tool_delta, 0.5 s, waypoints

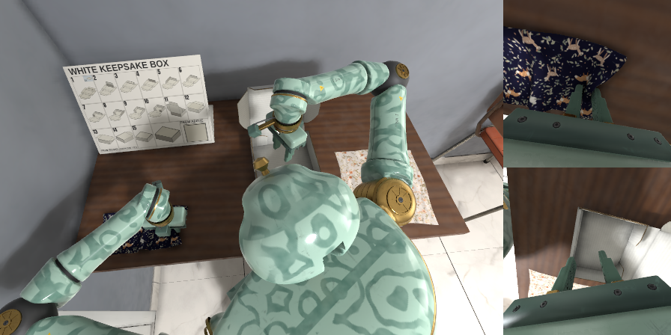R 74 600 398, 1 100 0, -55 0 83, 42. L -256 750 220, -5 100 0, 100 5 5, 18. Base. Camera 764, -2 87 50, 100 2 0

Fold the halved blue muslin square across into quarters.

R500500500 L500494504502500500492 B500500500
